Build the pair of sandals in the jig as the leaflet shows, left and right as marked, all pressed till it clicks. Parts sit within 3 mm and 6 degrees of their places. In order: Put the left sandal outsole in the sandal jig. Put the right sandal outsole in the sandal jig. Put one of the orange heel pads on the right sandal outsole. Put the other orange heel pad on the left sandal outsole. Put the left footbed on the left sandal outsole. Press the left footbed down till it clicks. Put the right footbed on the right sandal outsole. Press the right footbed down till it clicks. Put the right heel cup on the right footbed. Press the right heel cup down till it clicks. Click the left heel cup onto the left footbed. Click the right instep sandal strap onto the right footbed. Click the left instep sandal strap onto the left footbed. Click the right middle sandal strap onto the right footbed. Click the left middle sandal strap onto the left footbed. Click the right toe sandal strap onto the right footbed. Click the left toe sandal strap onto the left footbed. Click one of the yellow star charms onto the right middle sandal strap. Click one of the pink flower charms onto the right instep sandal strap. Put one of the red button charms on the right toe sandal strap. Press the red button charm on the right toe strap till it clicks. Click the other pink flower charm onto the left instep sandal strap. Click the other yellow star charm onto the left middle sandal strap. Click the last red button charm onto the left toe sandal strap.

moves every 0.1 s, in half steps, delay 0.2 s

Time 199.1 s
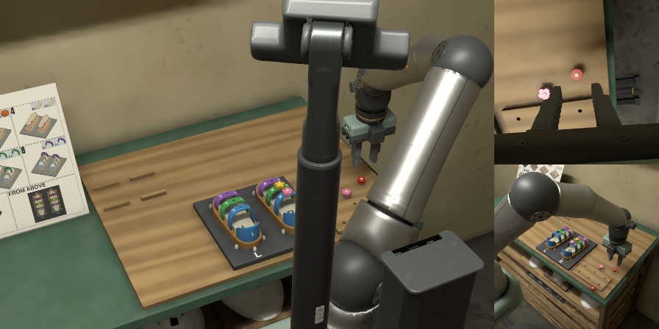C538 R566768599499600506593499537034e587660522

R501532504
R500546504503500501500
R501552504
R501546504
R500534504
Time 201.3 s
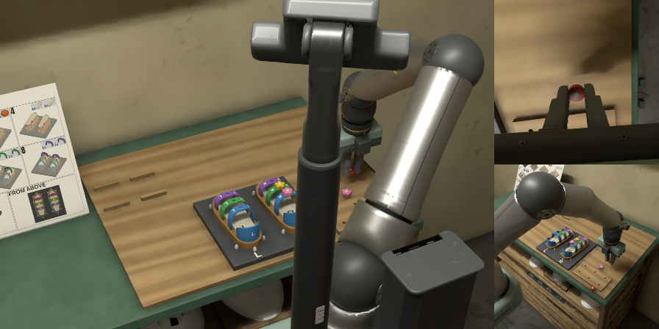C538 R553772596499600506592499539017e582660526

R386466467496496500500
R387468469496496500500
R393472468496496500500
R406480472e463494510
R433500481498498501500e476504516
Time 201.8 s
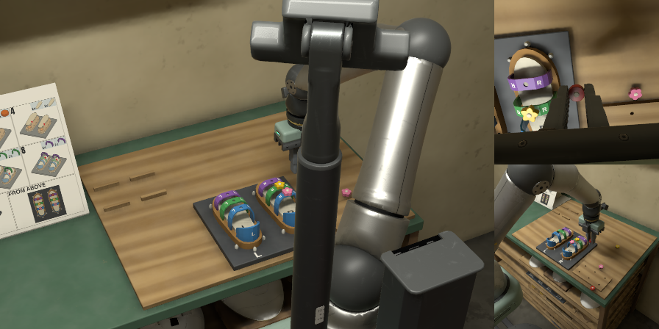C538 R523763587500600502591499542017e567653526

R462518491
R483516496
hold
hold
hold
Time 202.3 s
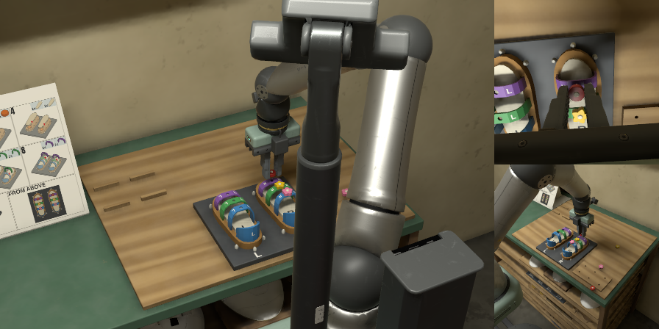C538 R513765584500600501590500543017e563654528

R501504502503500503500
R500508500508500503500
R502508499510500505500
R500508500508500503500
R501510502503500503500
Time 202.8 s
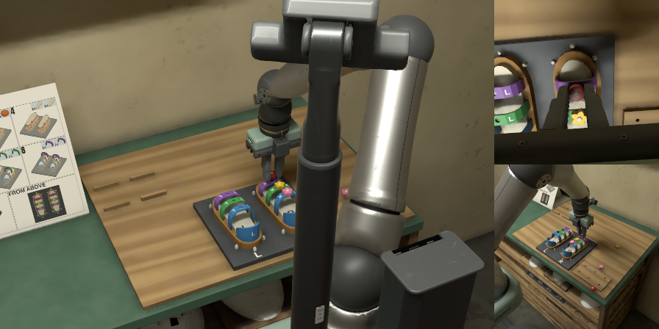C538 R513766584497600506590500543017e564653527

R499512503
R500508500
hold
hold
R500502500502500499514
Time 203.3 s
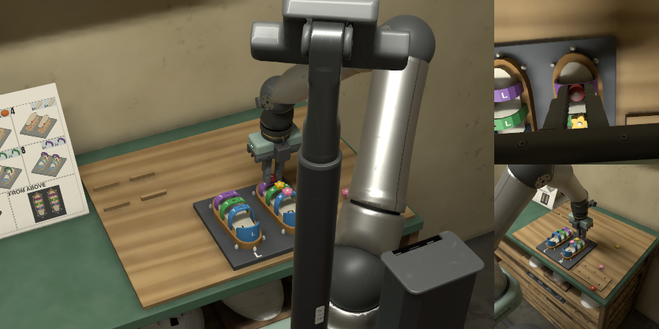C538 R513768584496600507590501543017e564654527

hold
hold
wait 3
R500500500497500499500
R500500500495500498500
R500500500492500497500
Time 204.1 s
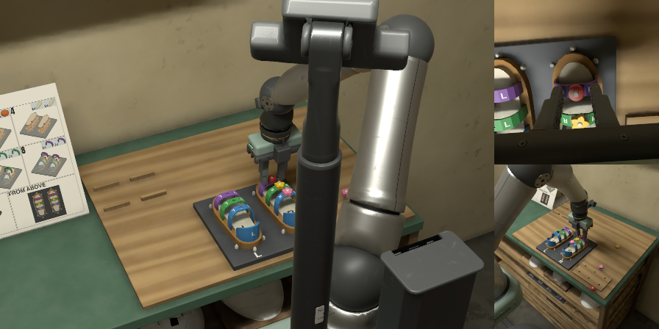C538 R513768584496600508590500543031e563654528

R500498500490500495500
R500498500490500495500
hold
R499500498497500499500
R500500500499500498469
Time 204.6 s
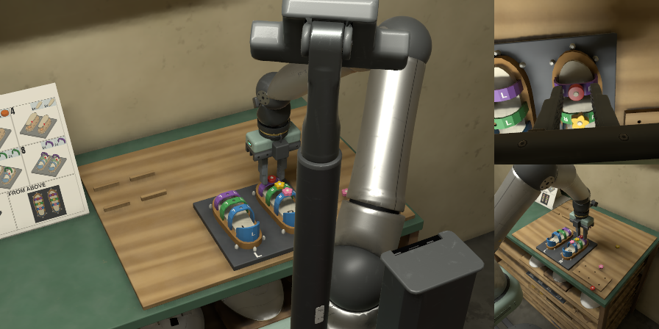C538 R513768584500600500590500543031e563656530

R500500500500500500500
R500500500
hold
hold
hold
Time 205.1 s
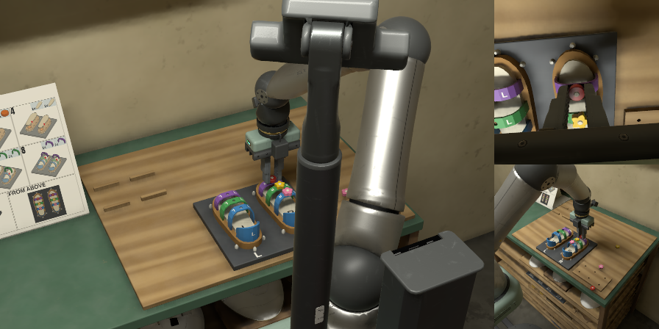C538 R513768584500600500590500543017e563656531

R500504500
R500508500
R500512500
R500518500
R500520500
R500524500
hold
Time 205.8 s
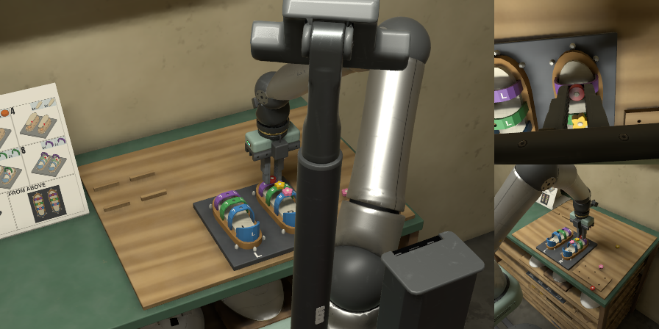C538 R513769584500600500590500543018e563656531

hold
R501512497
R501504497
R499498498
R499490498
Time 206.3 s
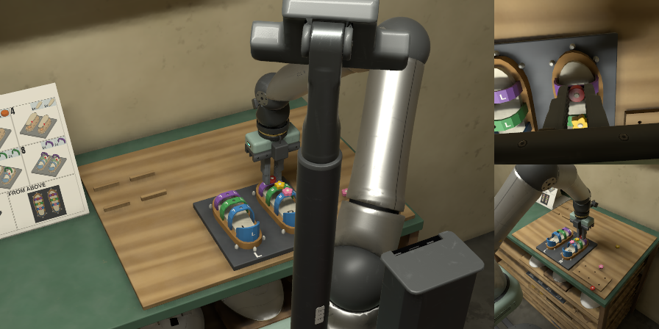C538 R513769584500600500590500543017e563656531

R500490500
hold
hold
hold
R500504500
R499508503
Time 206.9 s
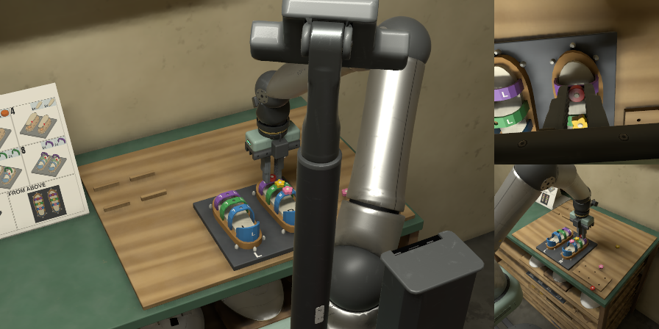C538 R513768584500600500590500543017e563656530

hold
R500502500499500498514
hold
hold
hold
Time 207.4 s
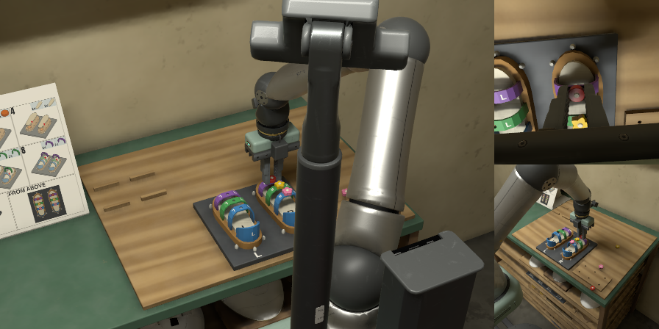C538 R513769584501600500590500543031e562656531

hold
hold
R500474500
R502452499500502500500
R515454501500504500500
R532474505500508500500
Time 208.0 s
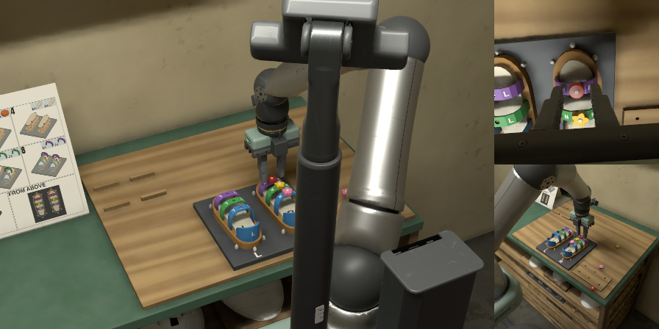C538 R513763584501600500591499542031e563654528

R565490507500516500500
R594502509500522500506
R613508510500526500500
R620508511500530500500
R613508510500528500500
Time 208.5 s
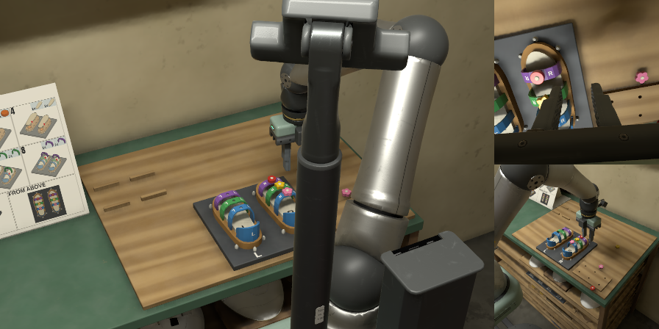C538 R533761586501600500596499527037e570651522

R602514510500524500500
R572526509500518500500
R542532503500510500500
R518522502
R504506500502502499500
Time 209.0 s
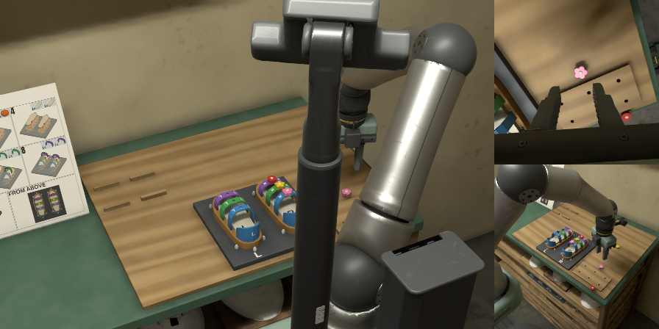C538 R556766589500600499600500508037e579654520

hold
hold
R499516498
R499534498499498498500
R499548498
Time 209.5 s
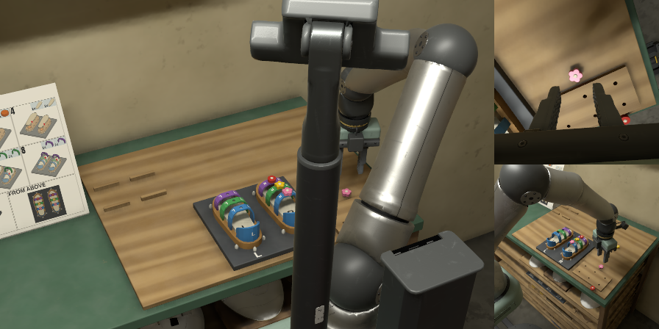C538 R556768589500600500600500507037e579654521

R499552498
R499546498
R499536498
R497524499
R500514500
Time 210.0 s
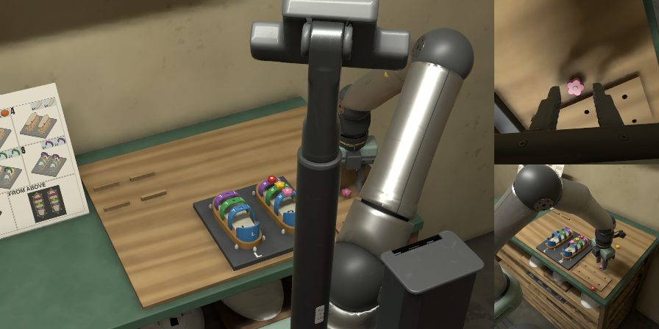C538 R556780588501600500600499508037e580660527

R500506500
R500502500500498500463
hold
hold
hold
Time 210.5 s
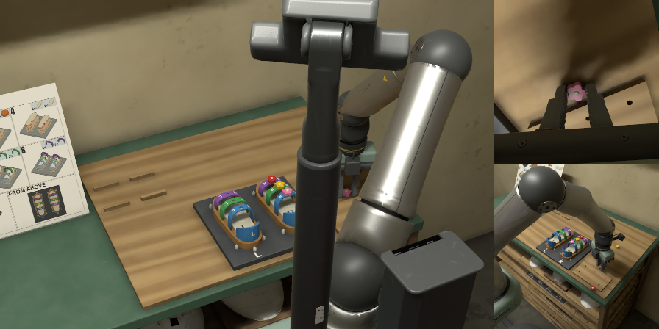C538 R556782588501600500600499508020e580661528

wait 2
R500470500
R499442498
R492436495
R477444490500496500500
R449446475498492501500
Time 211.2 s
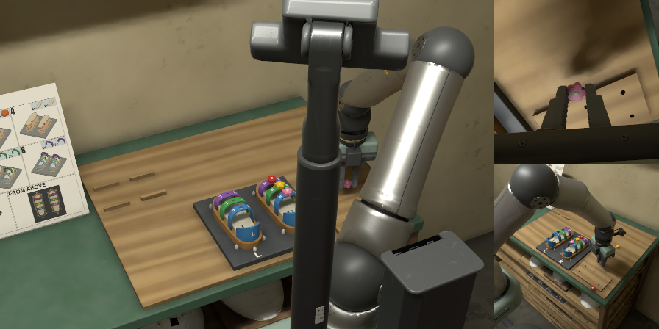C538 R555773588501600500600499508020e579656523

R424446459498486501500
R407456453500484500500
R398468447498482501500
R395472446497482499500
R394470447497482499500
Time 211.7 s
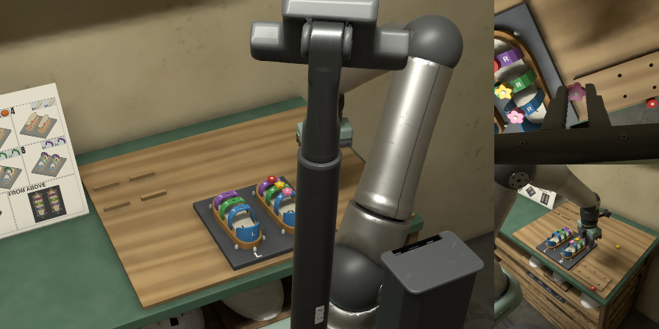C538 R532759575501600500597499523020e569646514

R393472445498482501500
R395476446500482500500e479492495
R401486448500482500500e484502508
R412500455498484501500
R433520466498488501500
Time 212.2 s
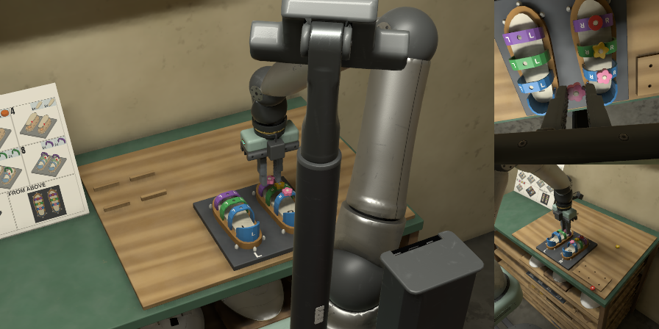C538 R506753561502600500593498538020e559642511

R460534479
R482534492500498500500
R495522498500498500500
R500512500
hold
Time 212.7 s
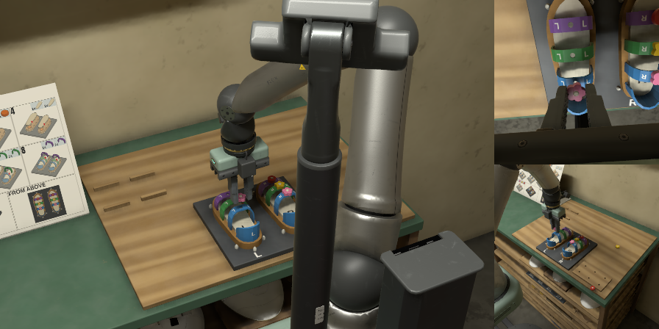C538 R496760556502600499590498543020e554645518

R500500500
hold
hold
R500506500503502501500
R502512499505502502500
R500514500
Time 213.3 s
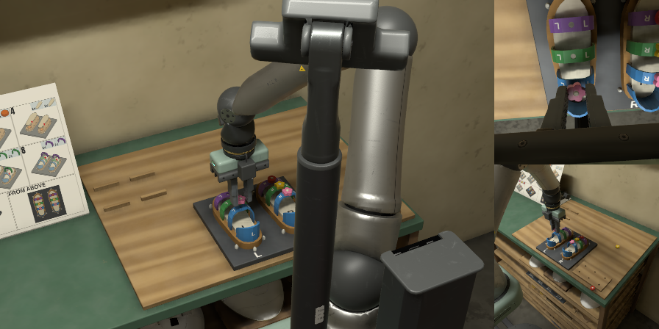C538 R496761556502600500590498543020e554645518

R500516500
R500518500
R500518500
R500516500
R500518500
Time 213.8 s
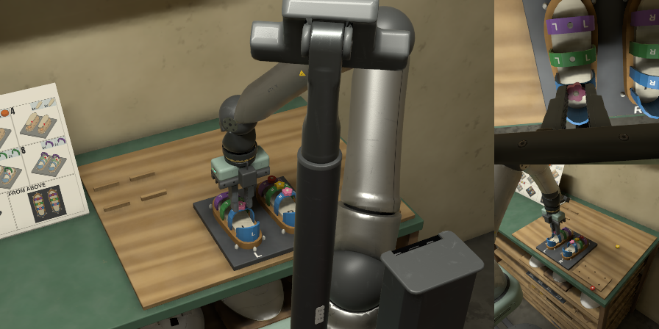C538 R496765556501600501591498542020e553646520

R500520500
R501518502
R501512502
R500504500
R500496500
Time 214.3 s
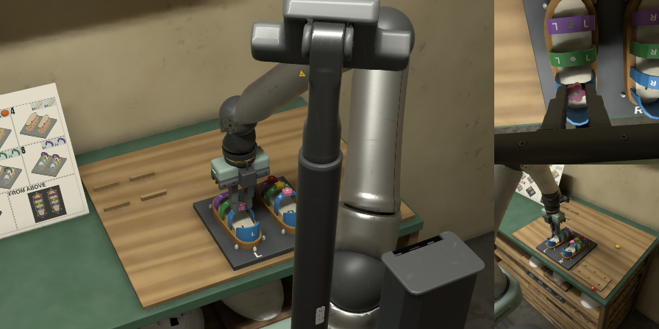C538 R496765556501600501590498543020e553646520

R500490500
R500490500
hold
hold
R500504500
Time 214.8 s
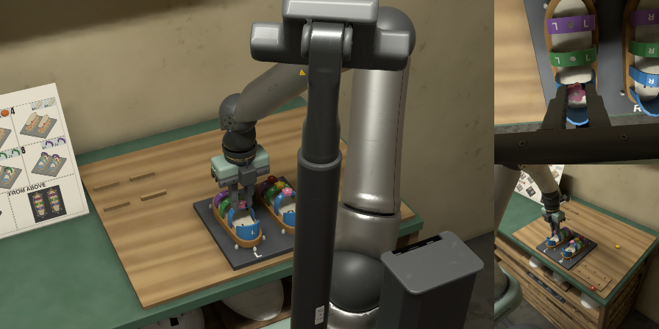C538 R496763556501600501591498542020e553646518

R500508500
R500508500
R499502498500502500514
hold
R500500500
hold
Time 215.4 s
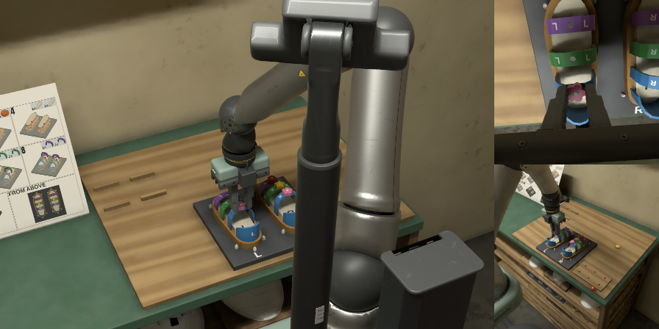C538 R496765555501600501591498542034e553646519

hold
hold
R500478500
R503460501
R510470513
R520490535
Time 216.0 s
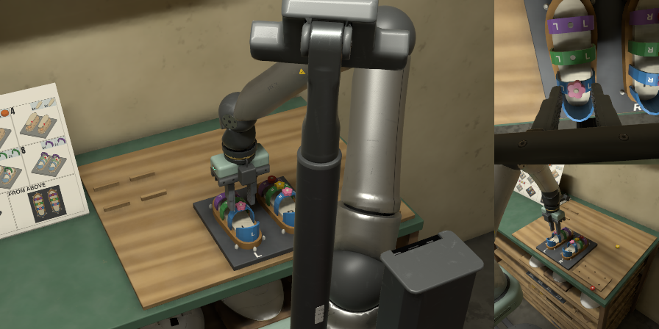C538 R496759556501600501591498542034e554644516

R539506567498498501500
R556512590498498501504
R565514606
R566514610
R569514613
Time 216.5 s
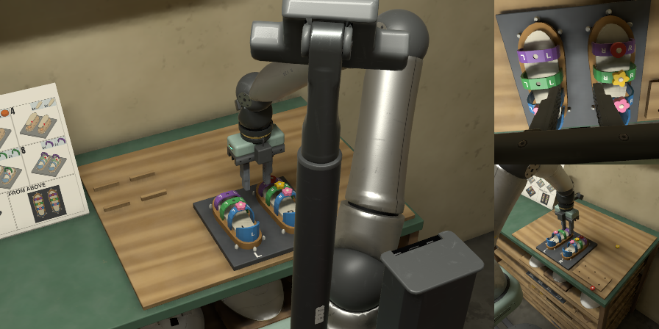C538 R507761575501600500591499543038e562651524

R570514614
R569514613
R569514611503498501500
R566514610
R561512601
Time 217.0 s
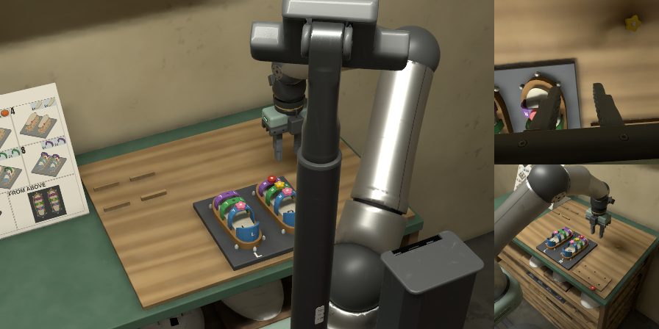C538 R526764606500600500590500543038e570666538

R545510577
R530506549
R511502524
R503500507500500500500
R500500500
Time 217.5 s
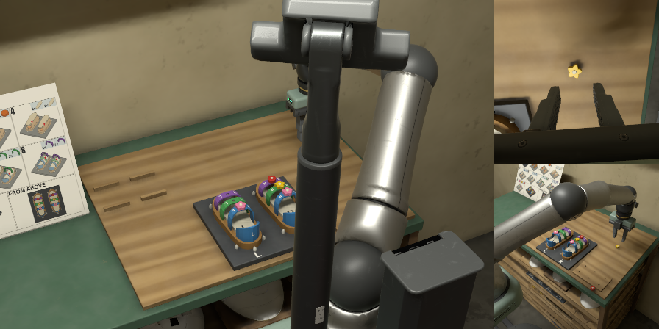C538 R536767624500600500590500543038e572678546

hold
R498502501
R498514501
R496530500500498500500
R494546500
R494554500502498499500
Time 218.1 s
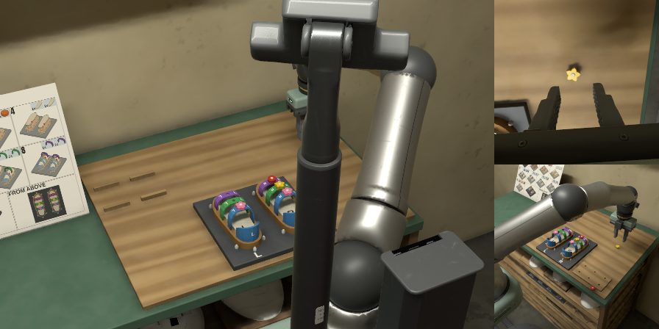C538 R536769624500600500590500543038e571679547

R496548500
R497534499
R500524500
R500514500
R500506500
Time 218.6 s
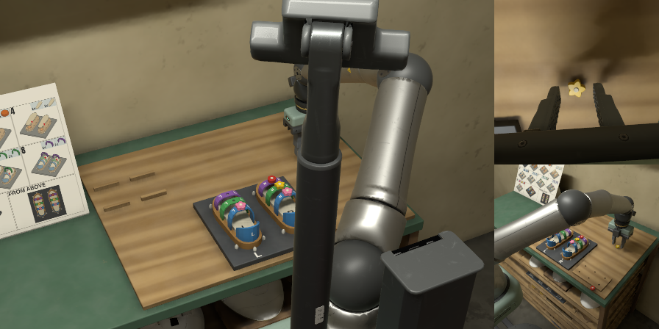C538 R535781624500600501590499545038e571684550

R500502500500498500462
hold
hold
hold
hold
